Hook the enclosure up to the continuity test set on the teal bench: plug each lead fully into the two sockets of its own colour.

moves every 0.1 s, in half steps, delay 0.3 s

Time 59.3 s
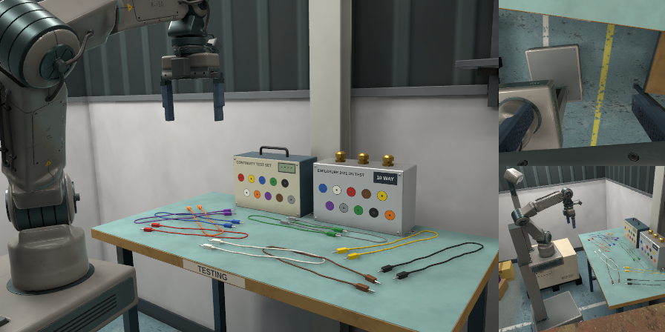C510 R470514475500600500590500456110e426480404

hold
B500500498
B500500491
B500500481
B500500471
B500500463
B500500455
B500500448
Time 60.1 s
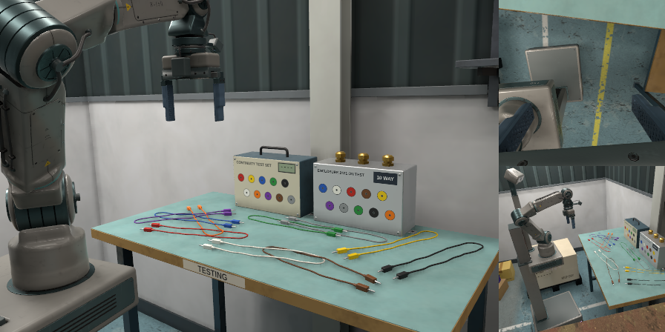C510 R471514473499600500589500454110e425480403

R499500498 B500500442
B500500436
B500500430
B500500426
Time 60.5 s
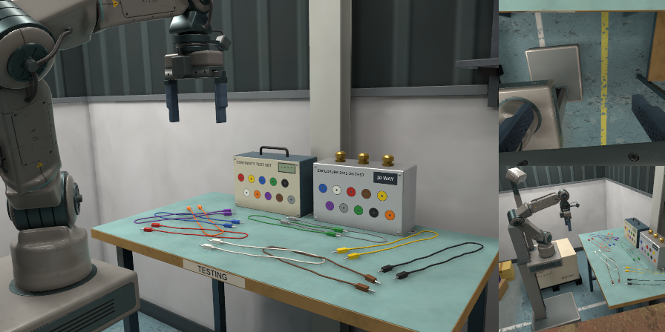C510 R473514462499600500582500443110e419480398

R502500499 B500500423
B500500420
B500500418
B500500417
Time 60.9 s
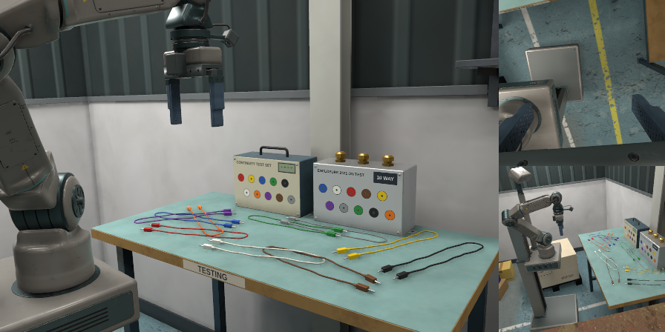C510 R474514444499600500569500427110e408480393

B500500418
B500500420
B500500423
B500500427
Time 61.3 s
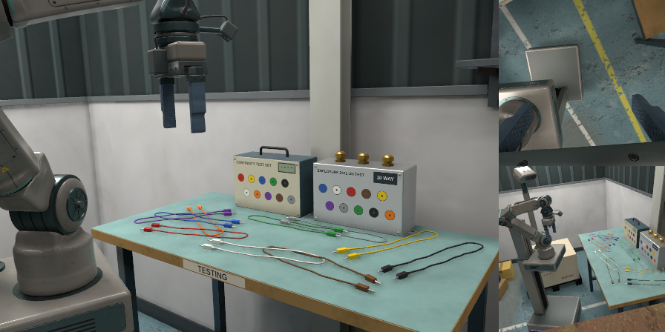C510 R471514423500600500549501413110e394480389

B500500432
B500500437
B500500443
B500500451
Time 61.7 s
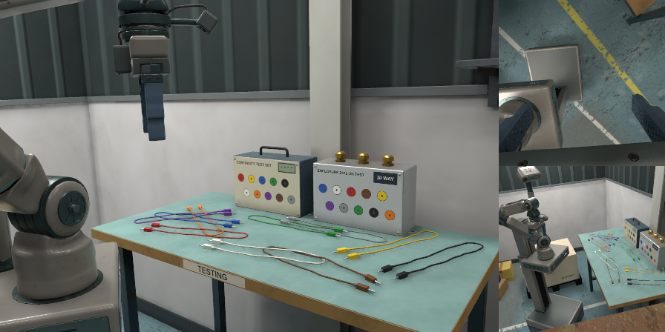C510 R463514404500600500527501404110e381480389

B500500459
R501500502 B500500467
B500500475
B500500484
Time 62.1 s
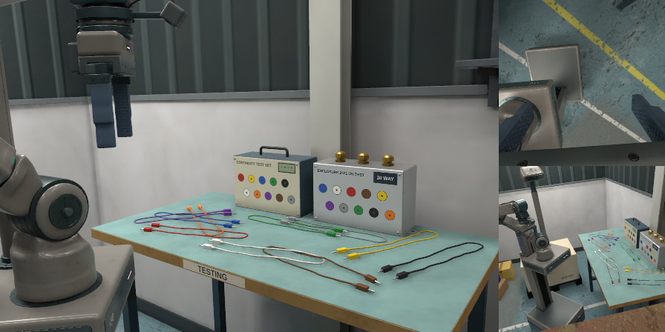C510 R454514391500600501510501400110e370480391

R501500502 B500500493
B502500503
B507500516
B513500530
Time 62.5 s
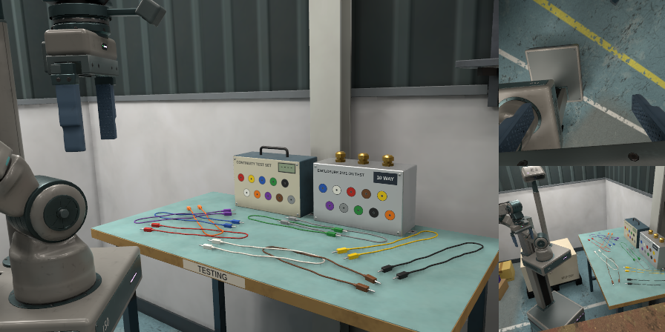C510 R450514386500600501502501400110e366480393

R504500500 B520501542
B525501552
B529501560
B532502566
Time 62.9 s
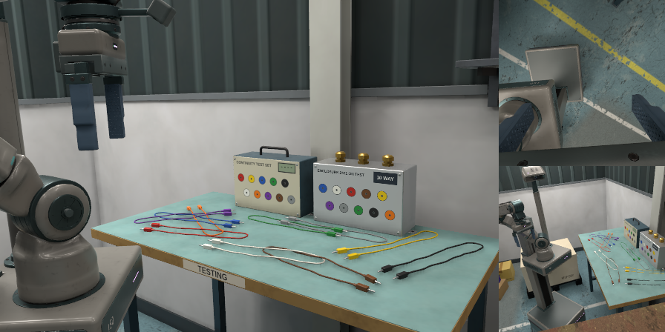C510 R455514389500600501505501400110e371480392

R501500502 B535502573
B537503576
B537503577
B537503575
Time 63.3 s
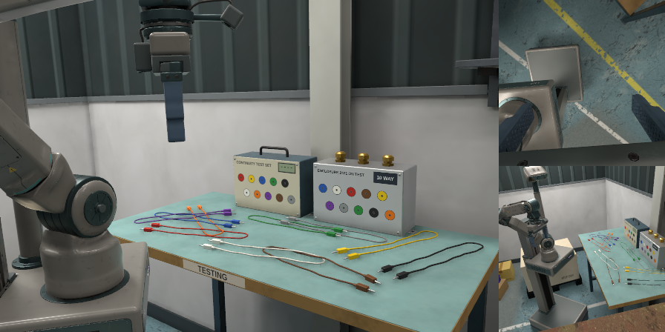C510 R476514403500600501523501403110e393480392

B535502571
B532502566
B529502560
B525502551
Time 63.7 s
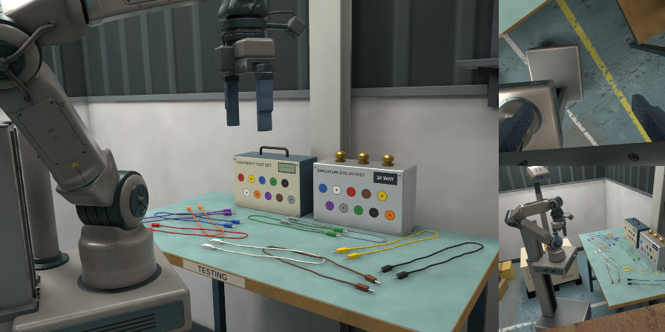C510 R501514427499600500545501411110e422480396

B520501539
B514501526
B508501515
R498500496
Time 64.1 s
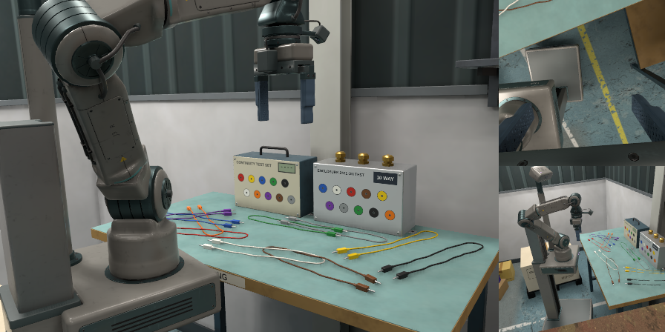C510 R516514450499600500561500421110e444480405

hold
hold
hold
hold
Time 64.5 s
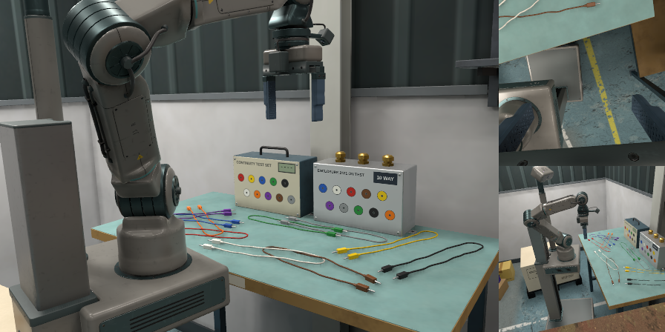C510 R519514457499600500565500424110e450480408

R502506523503498497460 B500500500
R506514552506494493460
R509524582508490490460
R511530602511488486460e527496507
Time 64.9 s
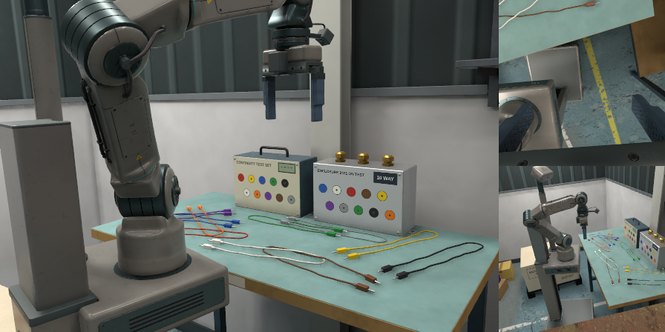C510 R519514456499600500565500424110e450480408

R513532615515488484460e536494512
R513532619515488484489e539490518
R513532619515488484500
R513532619518486485500
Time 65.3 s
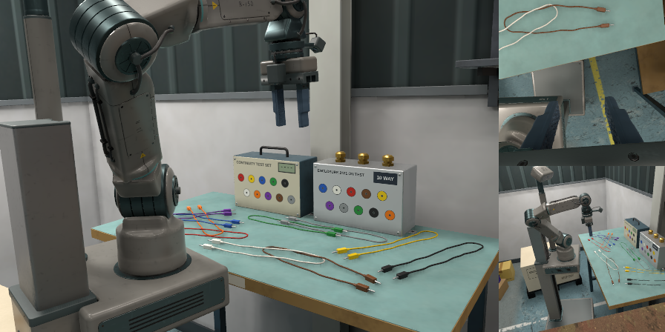C510 R520519472507600506570500428035e454479410

R513532619518486485500e543484536
R513532621518486485500e546482543
R512532622518486485500e543478551
R511530620518488487500e539476557
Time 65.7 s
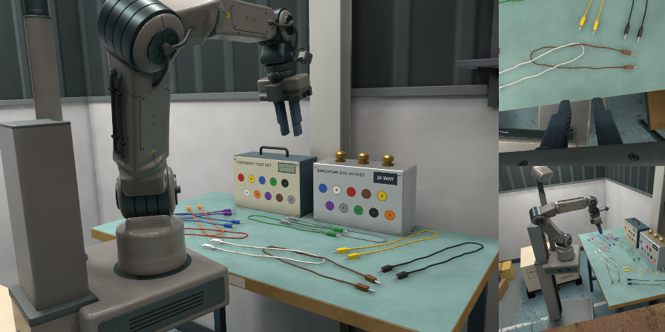C510 R522526498516597519576500435024e462475416

R510530614518488487500e536476560
R510526603517488488500e530478561
R507518578512492492500e522484549
R505512550508494494500
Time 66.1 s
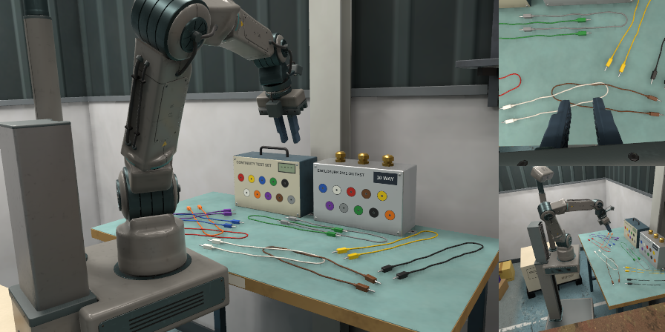C510 R524533525523592532582500443024e471471428

R504504523
R501500506
hold
hold
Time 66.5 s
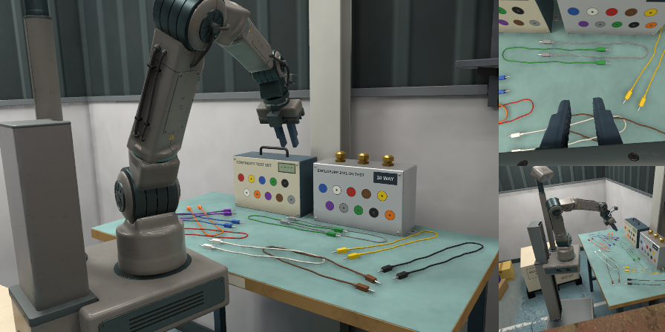C510 R525538542525587542586500449024e476467439

R505516522502482499500
R509534544502464499500
R513546562500450500500
R512552569500442500500e629572523
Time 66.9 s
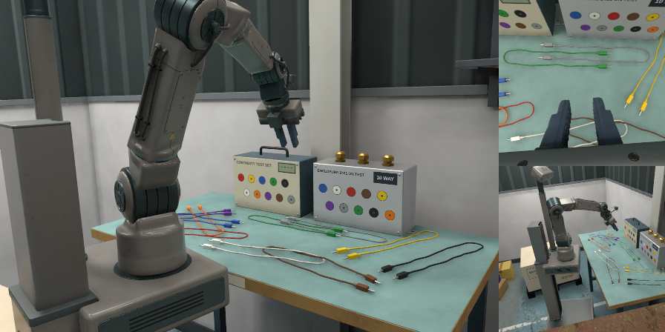C510 R525538543525587543587500450024e476467439

R510556570500440500500e635590531
R512556569500440500500
R512556569500440500500
R512556569500440500500
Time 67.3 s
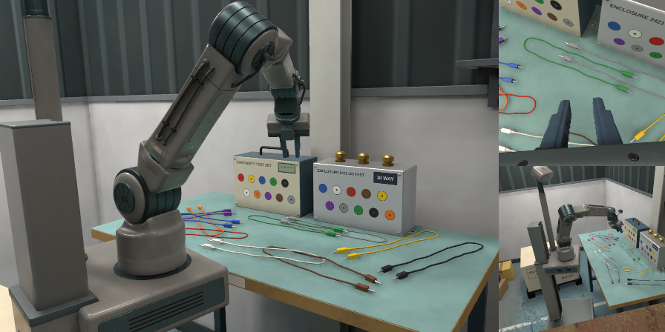C510 R527549557506586550599500488024e498477444

R514556569501440497500
R513558567501438497500
R511564568499438498500
R508576567500442500500e536582604
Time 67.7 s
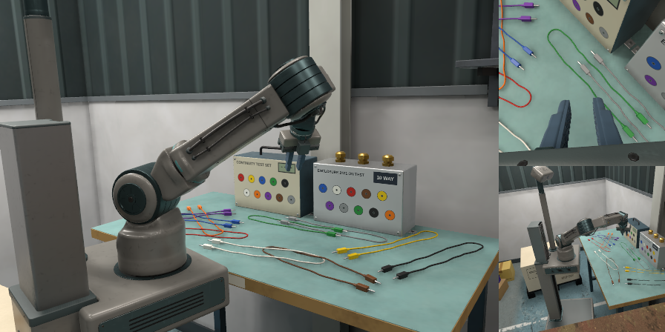C510 R529562573483586547594500534024e523499456

R502588558502452499500e516552594
R499594547501462497500e504534582
R498580529501478497500e500520557
R498558514500492500500e498508529
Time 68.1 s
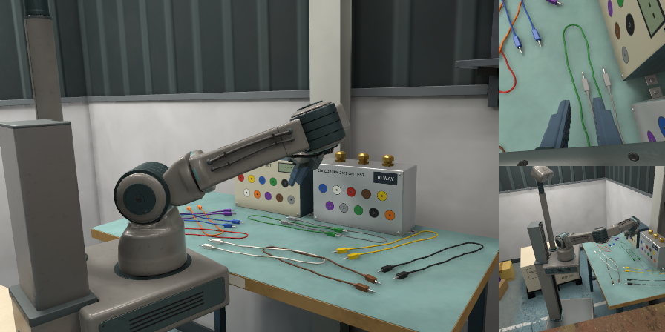C510 R531578588464586535570500571024e534519478

R499530503
hold
hold
hold
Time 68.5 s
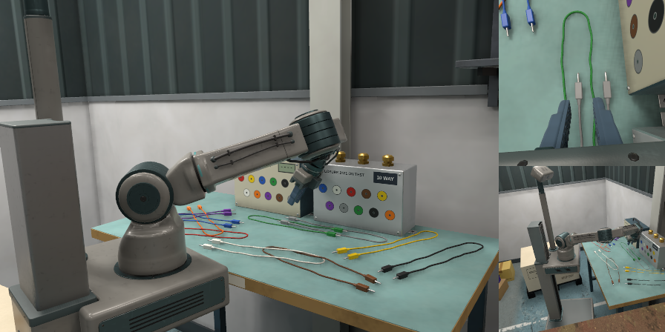C510 R530593593459586529559500581024e534525491

hold
R495520502500502500492
R487542506
R483558510500504500500
R482560513e500512513
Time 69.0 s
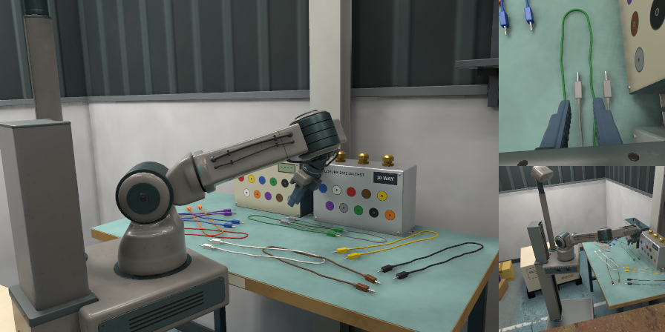C510 R530594593459586530559500581024e534525491

R483554510502502499500e496498520
R487540510e497502517
R494520505e500506509
R495520504498500501484e501510506
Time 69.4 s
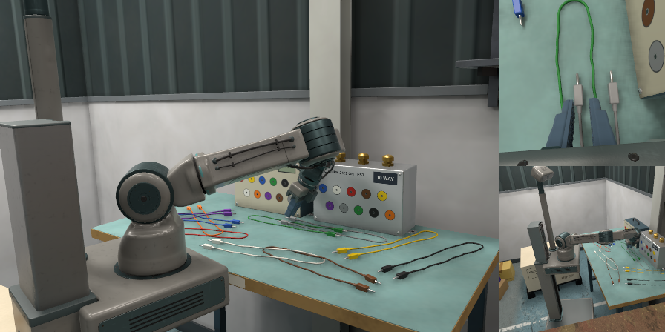C510 R527605595460586531561500579016e535529493

R495520504e501510502
R497520508
hold
hold
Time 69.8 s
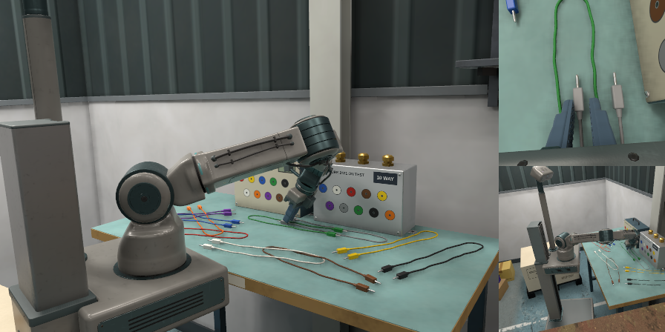C510 R525608595460586531561500579009e534528495

hold
R501504506
R503490503499502498500
R504478500
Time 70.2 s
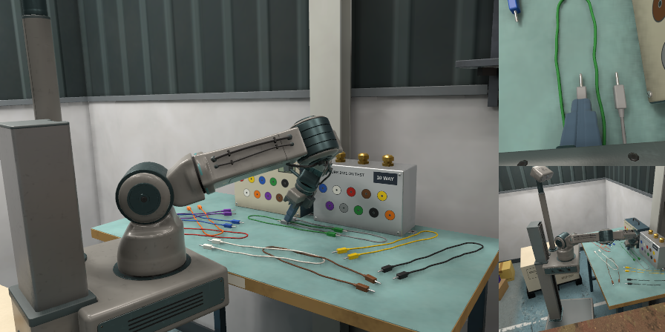C510 R525608595460586531561500579000e534529495

R506472493502502499521
R504482494
R504494498
hold
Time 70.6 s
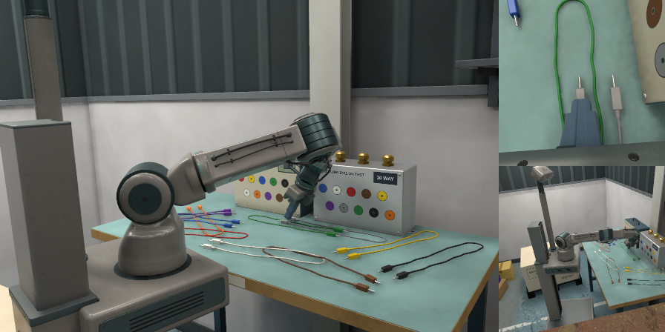C510 R526605595461587531562500579000e534527495

hold
hold
hold
hold
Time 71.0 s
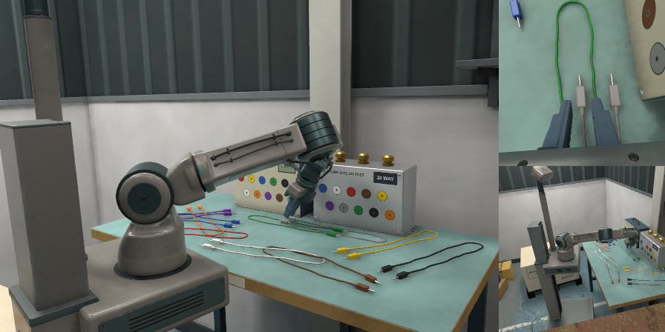C510 R526604595461586532562499578021e534526493

R492514506
R483528510500502500500
R483534512
R489530509500502500500
R495518504
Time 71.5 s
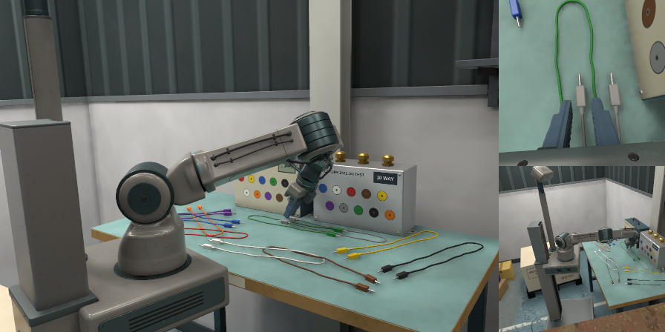C510 R526605595461586532562499578021e534526494

R498508501
R499510503498500501479
hold
hold
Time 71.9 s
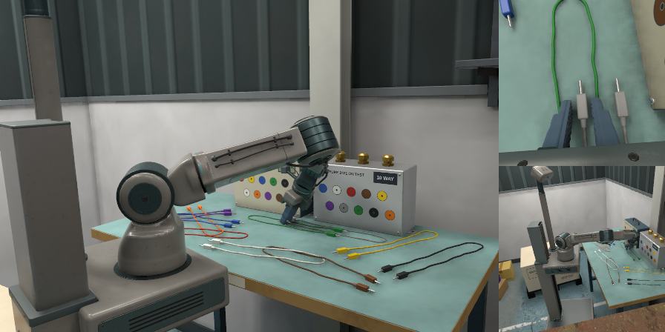C510 R523610597462586533563499577021e534528496

R497510497
hold
hold
R503486492
R510460484498500501500
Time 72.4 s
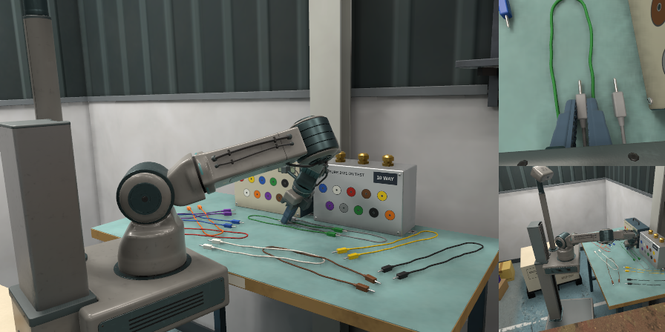C510 R524610597462586533564499577011e534529496

R511430486500508500500
R504416489500514500500
R495420498500520500500
R486430504501528502500
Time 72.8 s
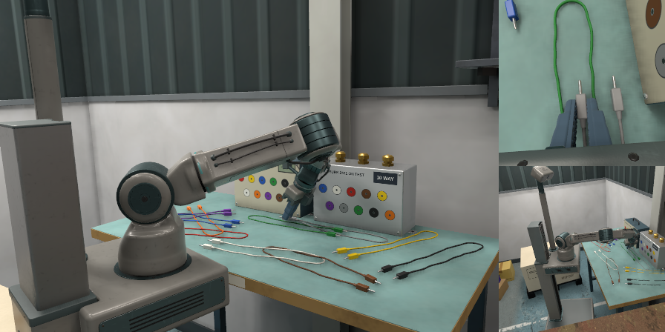C510 R525604595462587532564499577011e534526494

R485440507501542502500
R488448508500552500500e456408489
R490462507500556500500e447406500
R492476506501556502500e442414509
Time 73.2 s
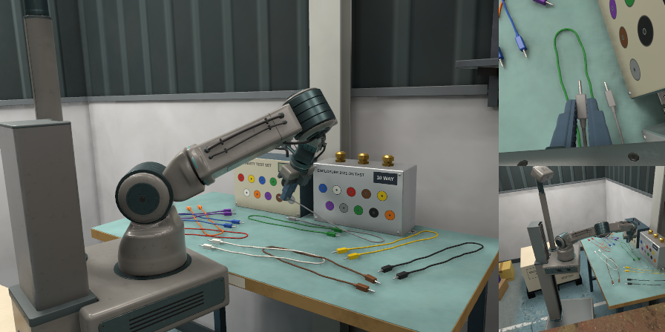C510 R524588595469586539578500563011e531513489

R495488504501558502500e435418521
R497496503500558500500e426422536
R497500503500558500500e427434542
R497502503500558500500e429444546
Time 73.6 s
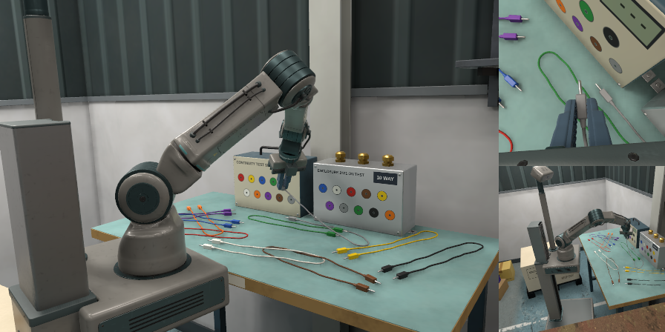C510 R522580596487586549597500525011e520494488

R496502502500554500500e429454548
R494504501501548502500e435464545
R491508500501544502500e462484533
R489516501501542502500e496504520
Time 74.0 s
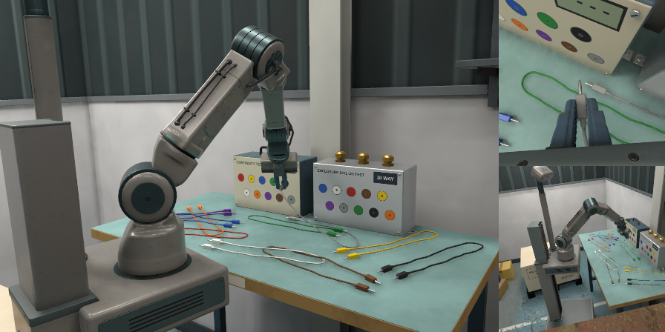C510 R522581597510587549598500482011e504479496

R490522502501540502500e517518514
R499534516500534500500e539540522
R512550532500526500500e561566532
R521552537500516500500e565572527
